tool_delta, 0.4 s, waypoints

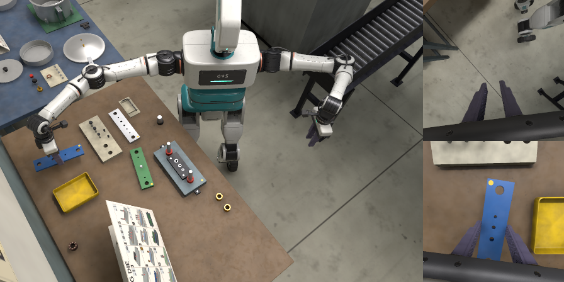R -582 1384 723, -1 100 1, 46 1 -89, 56. L 530 1270 787, 0 100 0, -10 0 99, 29. Base. Camera 1453, 6 86 51, 100 -7 0

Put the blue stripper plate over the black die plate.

R610561421499501542488 L499500500500500500500 B500500500
